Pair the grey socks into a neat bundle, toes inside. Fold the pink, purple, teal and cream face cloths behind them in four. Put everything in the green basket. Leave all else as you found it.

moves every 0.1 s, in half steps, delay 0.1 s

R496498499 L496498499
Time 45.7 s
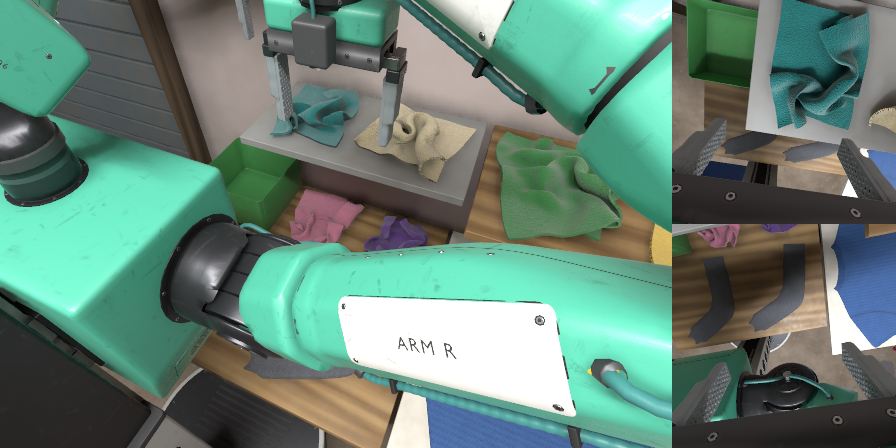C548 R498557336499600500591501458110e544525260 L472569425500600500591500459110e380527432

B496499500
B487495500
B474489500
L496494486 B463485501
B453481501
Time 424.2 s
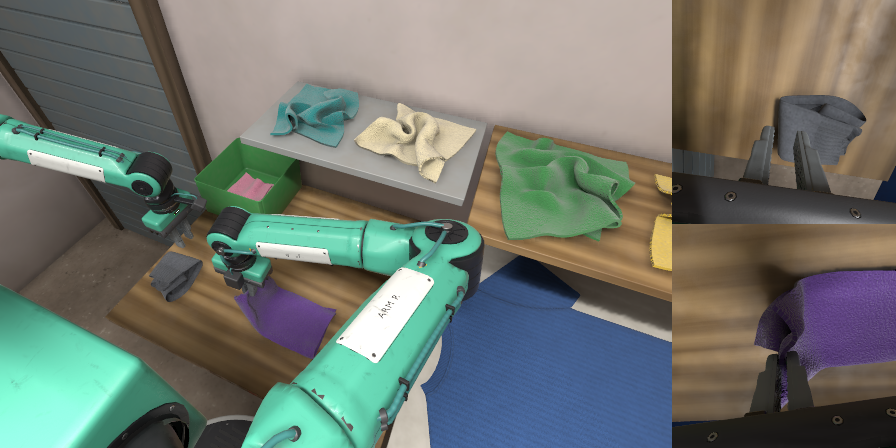C548 R449677356493600502593508465007e538605325 L403675391500600500459500409020e316586389

R528494485509502520500
R530498484507502521500
R532498483506500519500
R536500482508500518500
R537502481508502518500
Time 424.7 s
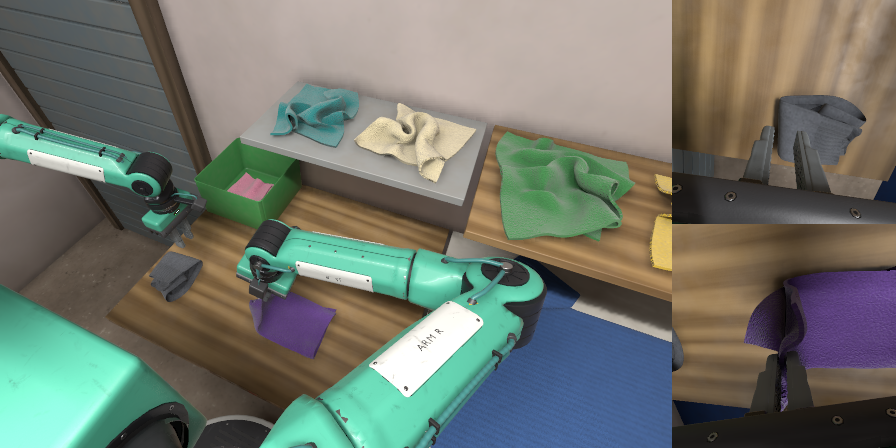C548 R457676352474596510590527465007e553607309 L403675391500600500459500409020e316586389

R537504481506502519500
R538504483506500519500
R536504482507500516500
R536504482507502516500
R536508482507502516500
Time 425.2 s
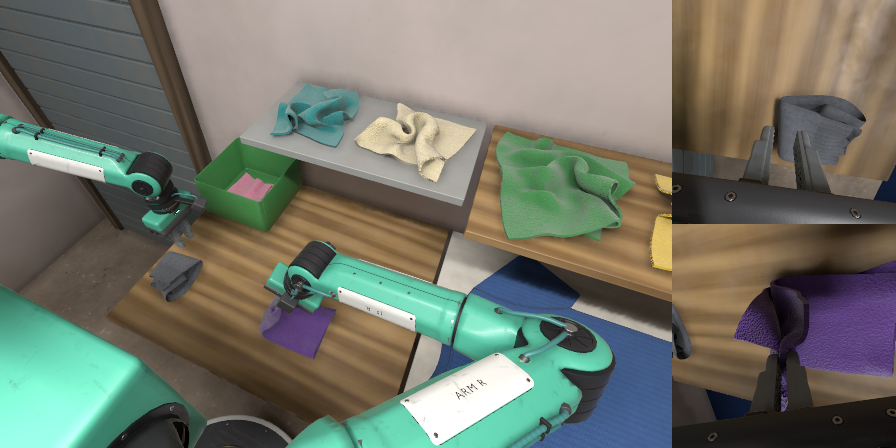C548 R467677348459589517583545467007e565609289 L404675391500600500459500409020e316586389

R536512482507502515500
R534516482506500513500
R532520483506500513500
R530522484505502515500
R528522485507502515500
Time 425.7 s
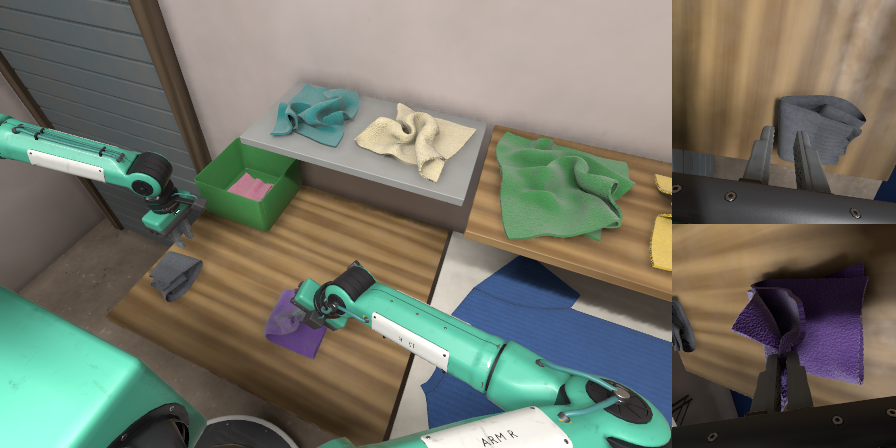C548 R476681344447582523575558469007e571611271 L404675391500600500459500409020e317586389

R526526484506500513500
R524528485505500511500
R519528489504500509500
R514526492503500507500
R508518494502500505500
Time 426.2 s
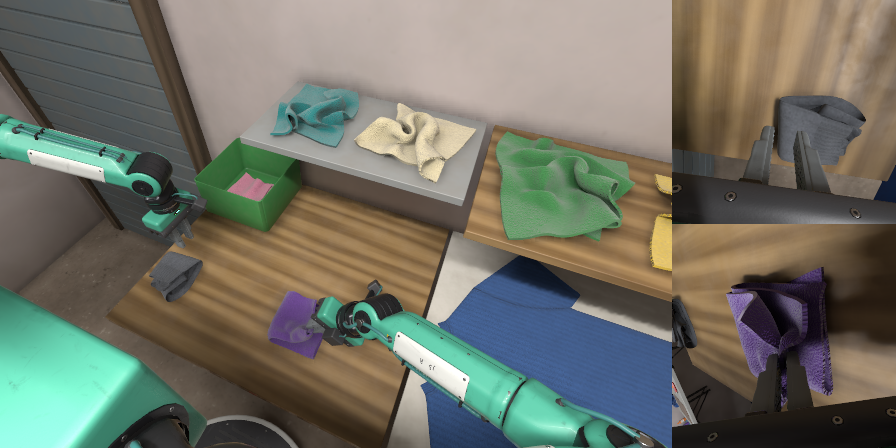C548 R483689341438574527568567471007e572613259 L404675391500600500459500409020e317586389

R505510496502500504500
R501504497
hold
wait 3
R497498499
hold
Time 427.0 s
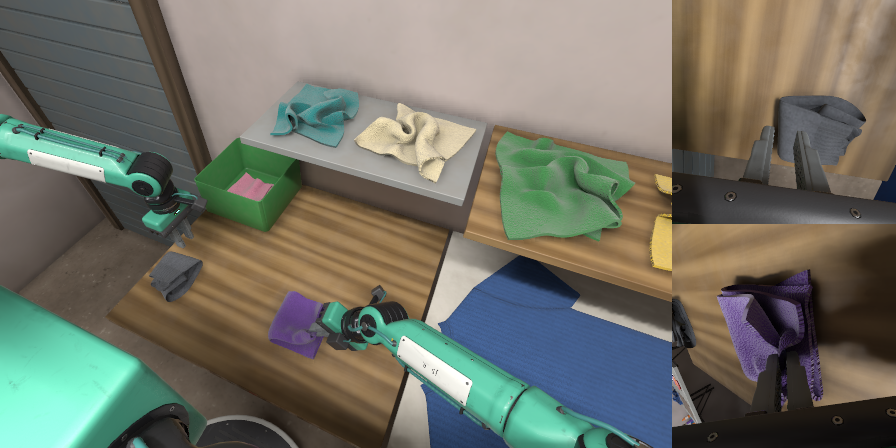C548 R484691341436572527566569472007e572615258 L404675391500600500459500409020e317586389

R497498499
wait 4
R500498496
R502498495500500500506
R502498495
R502498495501500502513
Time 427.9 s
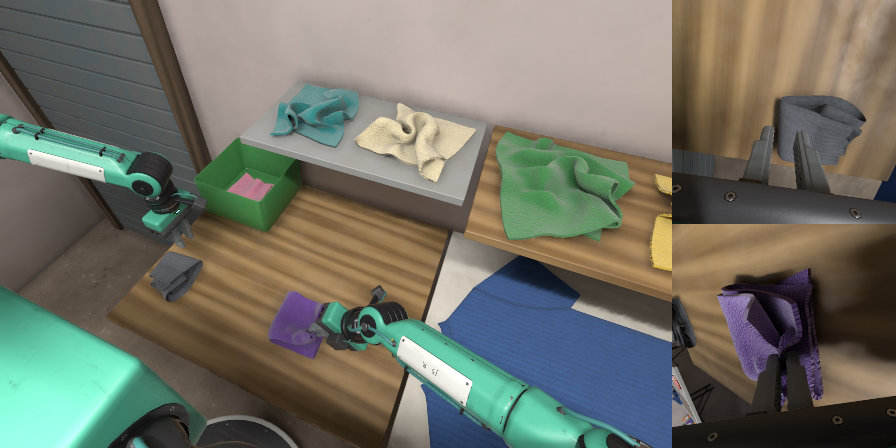C548 R484691340436572527566569472012e572615257 L404675391500600500459500409020e317586389

R502496495
R505496496
R506494493499500498500
R511492491498500496500
R516488486498500496500
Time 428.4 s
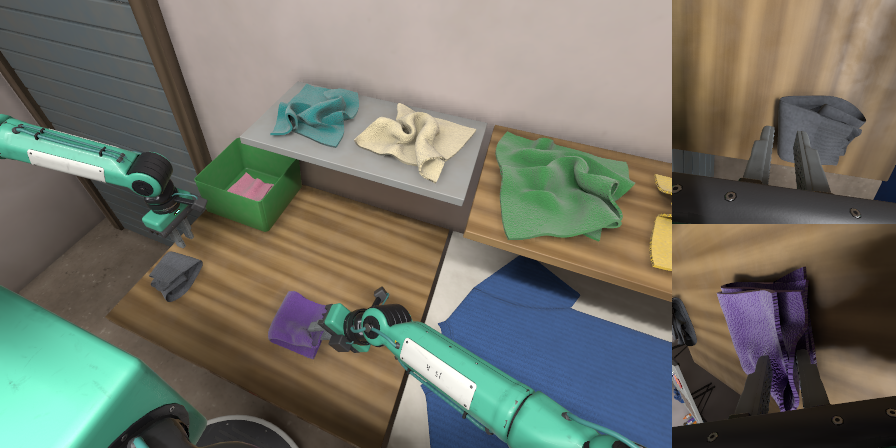C548 R485690339436572527566569472025e572614256 L404675391500600500459500409020e317586389

R519486485498502496500
R524484485498502495500
R526482484497504493500e506476484
R527478483494506487500
R527478483493508484500
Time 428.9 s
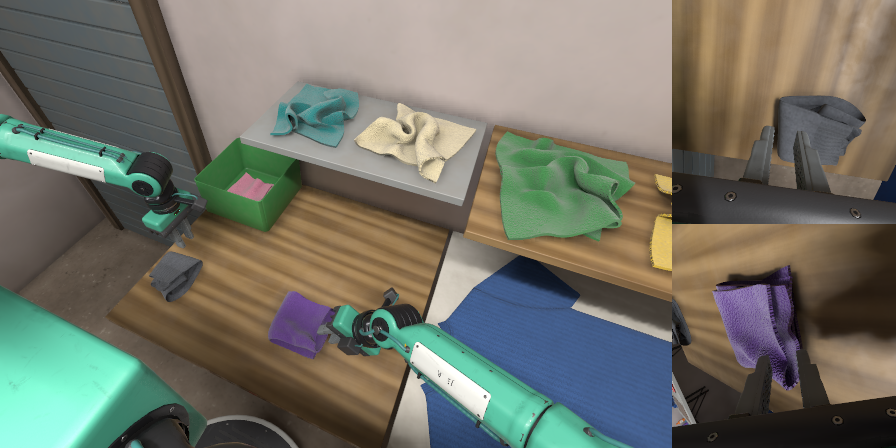C548 R491687336440576527569565469025e574609250 L404675391500600500459500409020e317586389

R526478484493508485500
R525480487494508487500
R517484490496506491500
R510488493498502495500
hold
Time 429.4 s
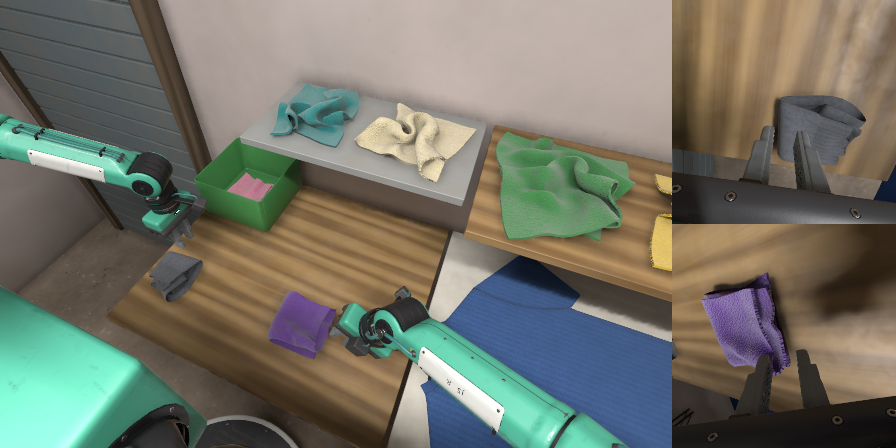C548 R498682332452584526574554460025e575603245 L404675391500600500459500409020e317586389

hold
hold
L507498490
L516498482502500499505
L531500471504500498500
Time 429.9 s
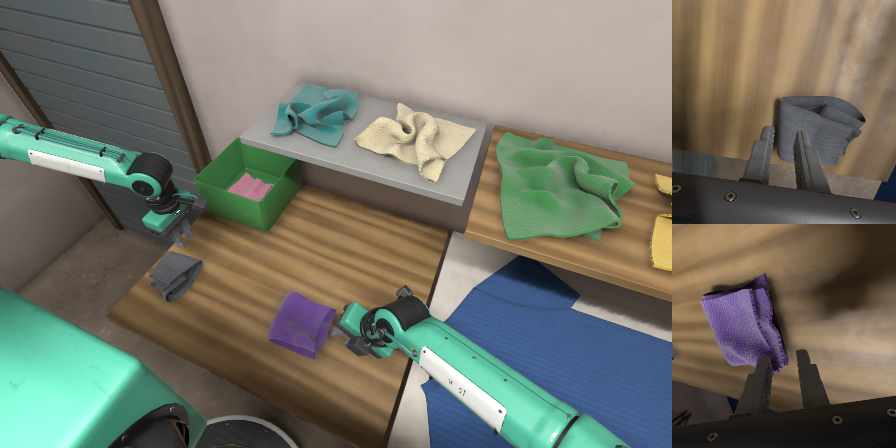C548 R499681332453585525575553460025e575603245 L404675391500600500459500409020e317586389

L546500457504500498506
L558500445505500498500
L566500437507500497506e579508528
L571498433507500497500e594506528
L571498433507500497503
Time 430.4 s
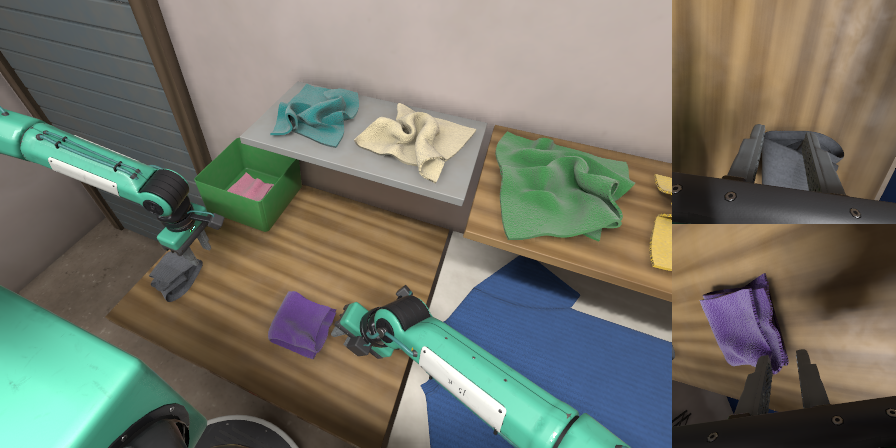C548 R499681332453585525575553460025e575603245 L418675379502600505459505409038e331588395

L571500433507500497500
L571502435507500497500
L576502430505500498500
L578504430505500498504e617518502
L578506430506500495500e619518492
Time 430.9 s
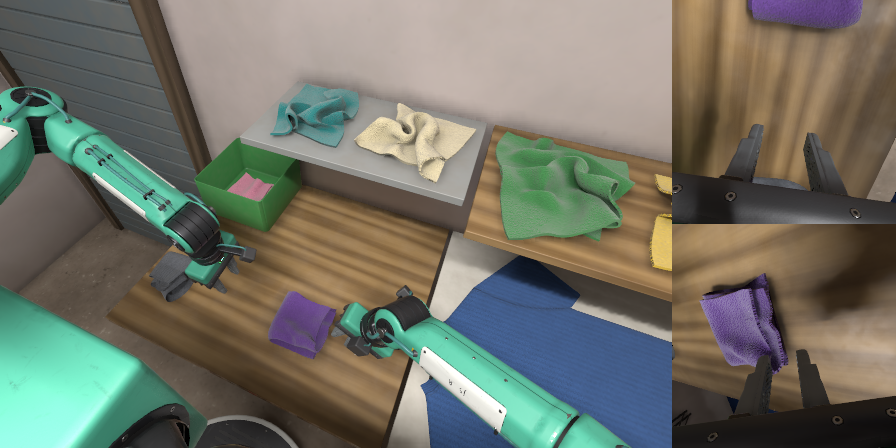C548 R499681332453585525575553460025e575603245 L439675360504599512459512409041e360593399

L576508430505498496500
L571508435505498498500
L565510444507500497503
L555512451505500496500
L546516461503500497500
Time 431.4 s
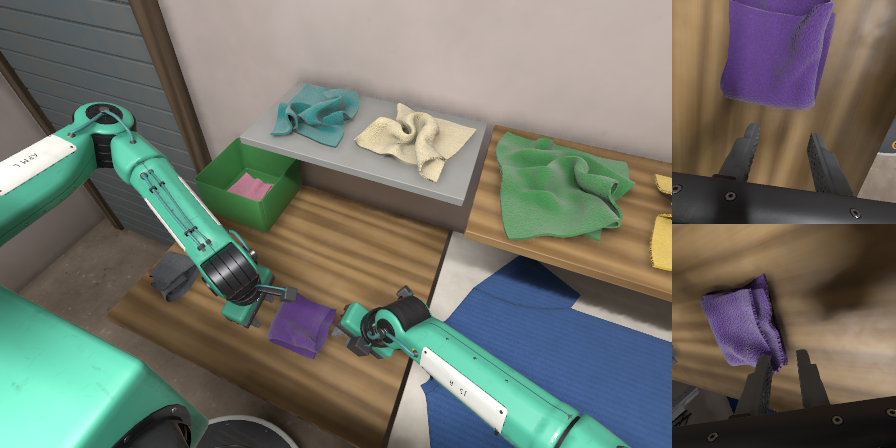C548 R499681331453584525574553460025e575603245 L460678343507598518461519410048e391599395

L538526467504500498500
L531534473
L520534482501500497500
L507532492501500497500
L500528500e506514493
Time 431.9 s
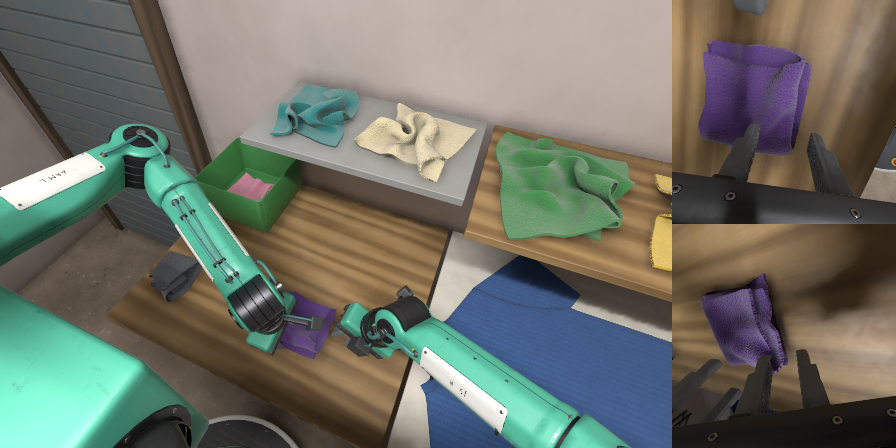C548 R499681331453584525574554460025e575603245 L470686334508598520461522410048e404606388

L499526503e503508497
L500522504
L500516504
L500510504
L499506503
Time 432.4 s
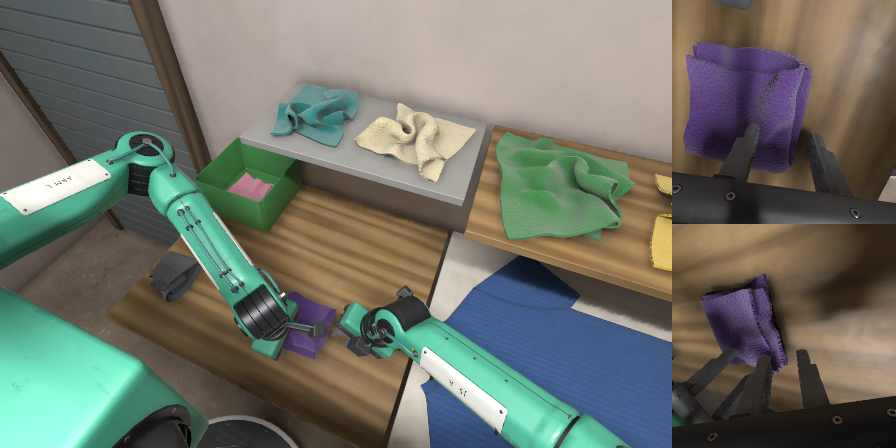C548 R499681331453584525574554460025e575603245 L471693335509597521461522411048e405609387

hold
hold
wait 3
L494498501
hold
hold
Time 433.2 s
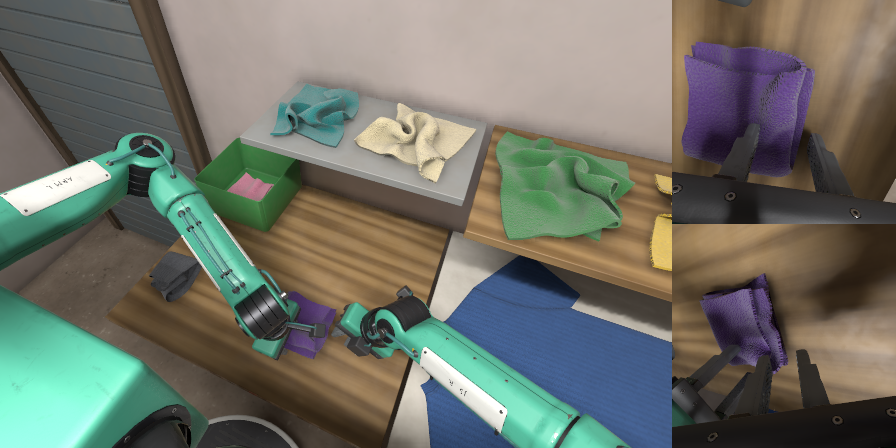C548 R499681331453584525574554460025e575603245 L471694336509597520461522411048e404610387

hold
L499502498
L499504498
L499508498
L499512498
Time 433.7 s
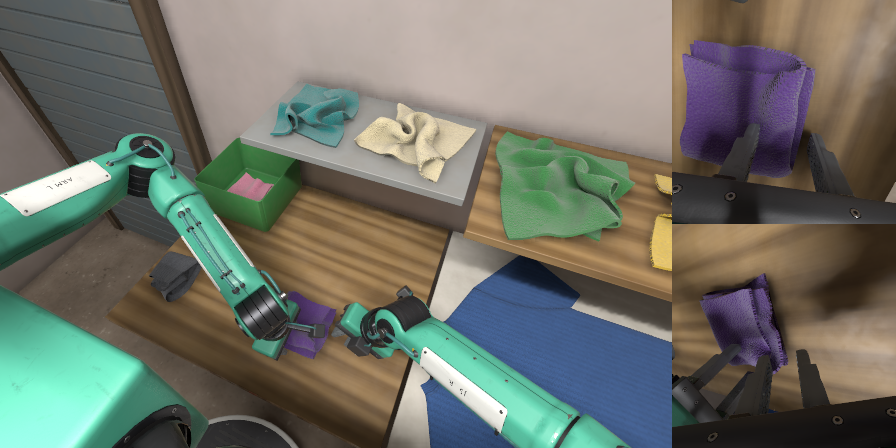C548 R499681331453584525574554460025e575603245 L471695336509597521461522411048e404610387

L499510498
L499504498
hold
L498500501
hold
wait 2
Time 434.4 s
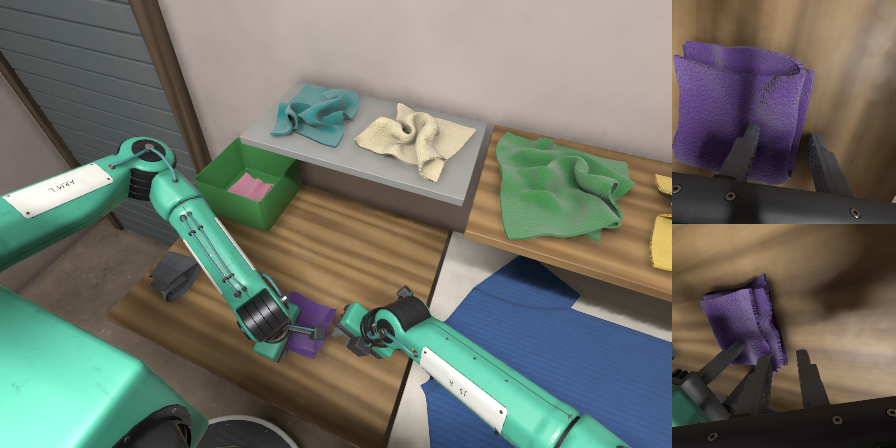C548 R499681331453584525574554460025e575603245 L471697336509597521461522411048e405612387

hold
L497500499
L497502499
L498502501
L500502500
L499502498
L497504499
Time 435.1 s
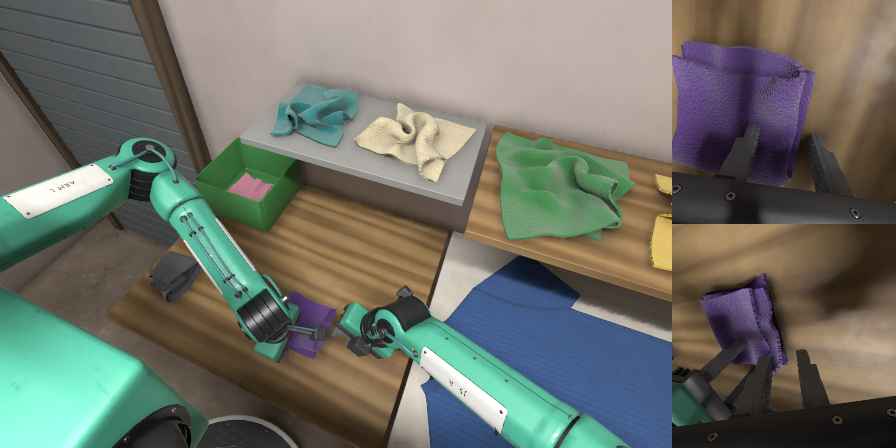C548 R499681331453584525574554460025e575603245 L471698336509597521461522411048e405612387

hold
L498502501
hold
hold
L497502499
hold
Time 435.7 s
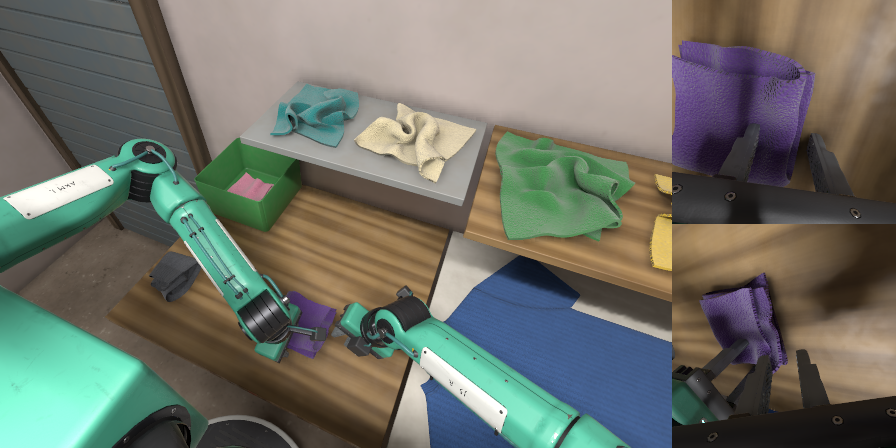C548 R499681331453584525574554460025e575603245 L471698336509597521461522411047e405613387

hold
hold
L497500499500500500495
L498502501
hold
hold
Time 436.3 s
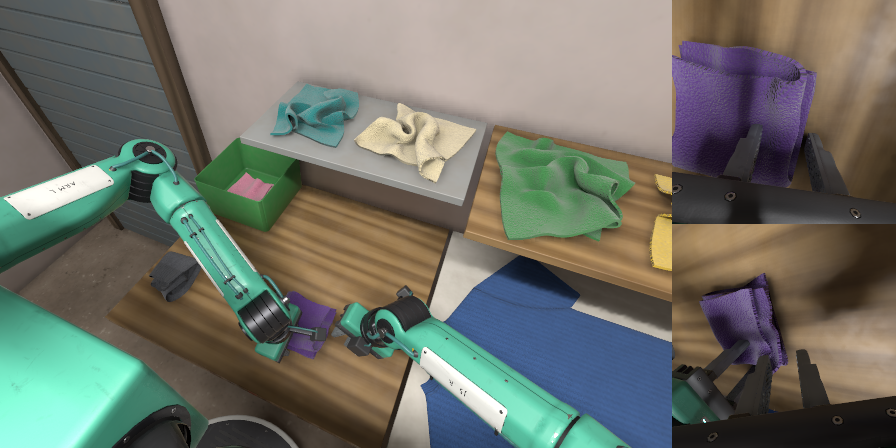C548 R499681331453584525574554460025e575603245 L471699336509597521461523411042e405613386

L497502499500500500494
hold
hold
hold
L497502497498500501493
hold
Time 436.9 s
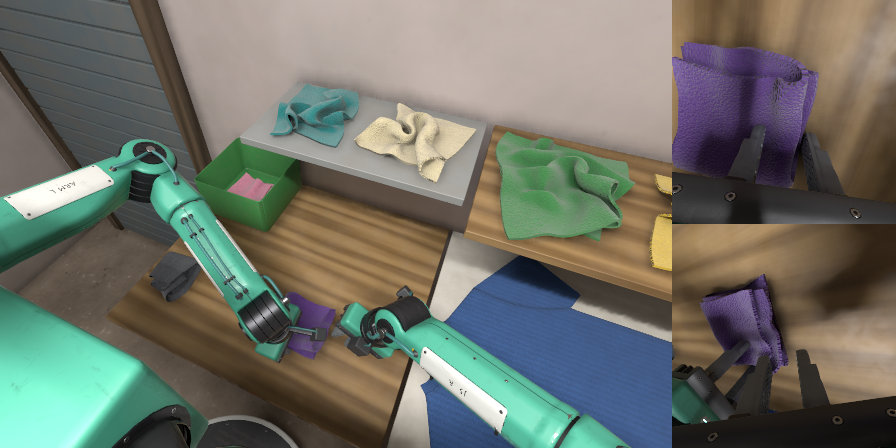C548 R499681331453584525574554460025e575603245 L471699336509597521461523411031e405613386

L497504497
hold
L497504497500500500493
hold
L497502497
hold
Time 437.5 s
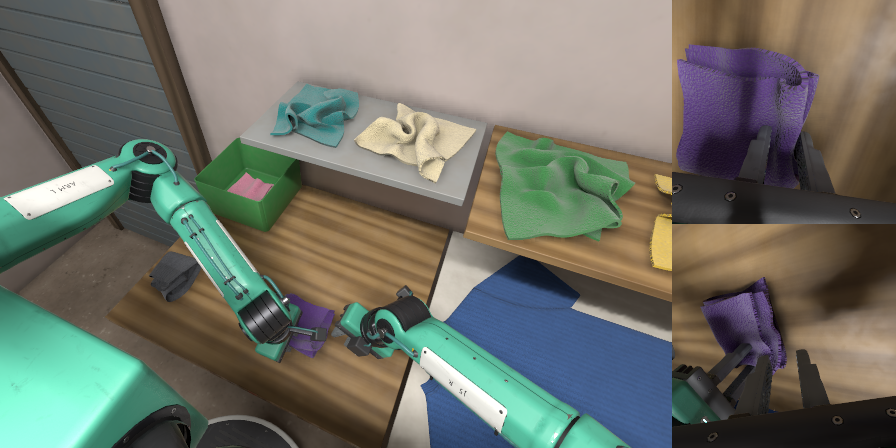C548 R499681331453584525574554460025e575603245 L471699336509597522462523411025e405613386

L497504497497500499493
hold
hold
hold
L496504495498500501492
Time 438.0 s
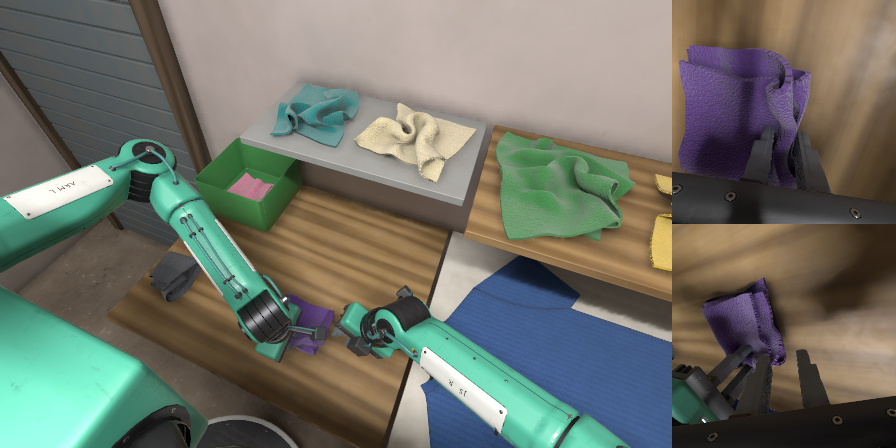C548 R499681331453584525574554460025e575603245 L471698336510597521462523411020e404613387

hold
hold
L497502499
L497502497500500500492
L497504497500500500492
L497506499498500501494
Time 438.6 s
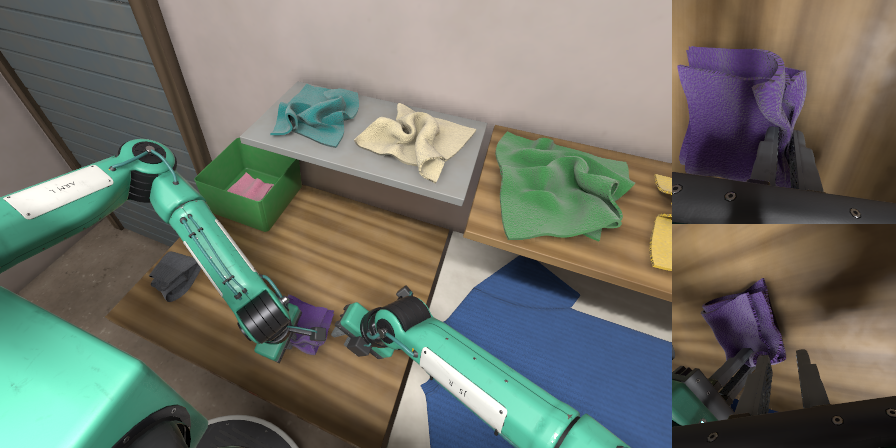C548 R499681331453584525574554460025e575603245 L471698336509597521462523411012e405613386

L497504499498500501494
L497504499498500501494
L497504499
L497504499500500500500
hold
hold
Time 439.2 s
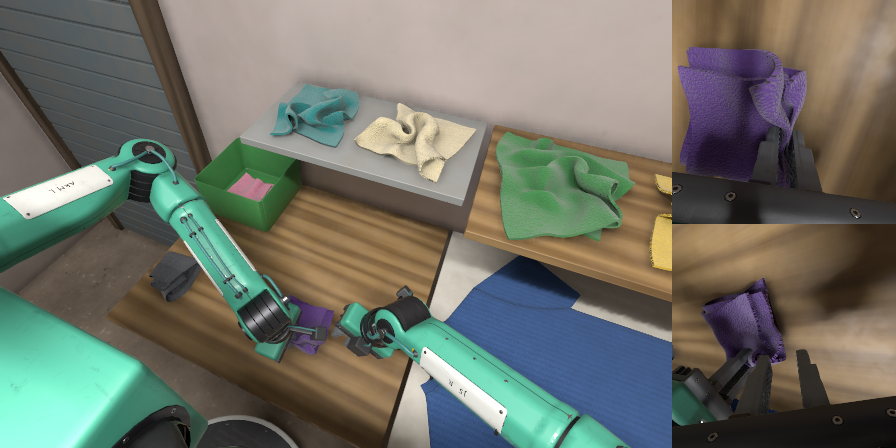C548 R499681331453584525574554460025e575603245 L471698336509597521462523411011e405613386

hold
L497496499500500500500
L498492501
L497484503502500499500
L498472505505502498500
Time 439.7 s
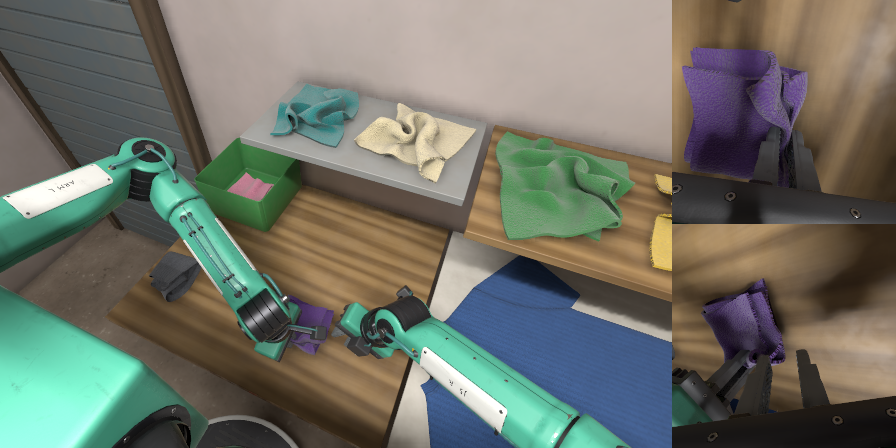C548 R499681331453584525574554460025e575603245 L471697336509597521462523411009e405612387

L500462509507502497500
L500458511507500497500
L502456514507500497500
L504458518507500497500
L503462521507500497500
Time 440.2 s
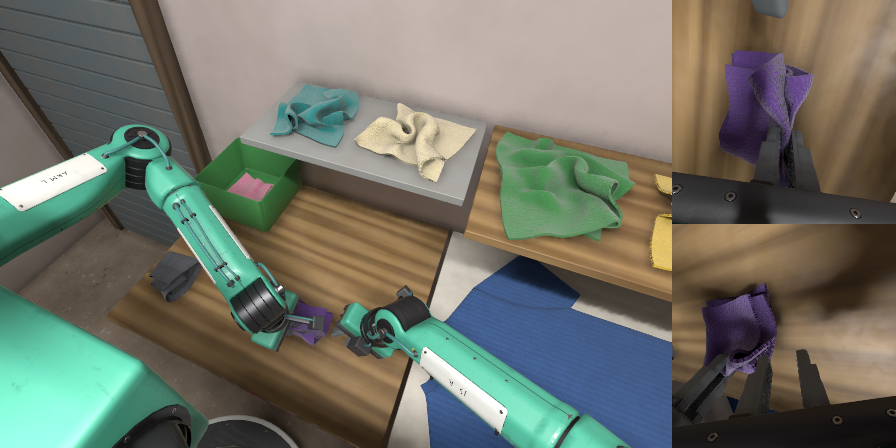C548 R499681331453584525574554460025e575603245 L472686340512596527462530412009e404606388

L503468521505500498500
L500478515505500498500
L500486509
hold
hold
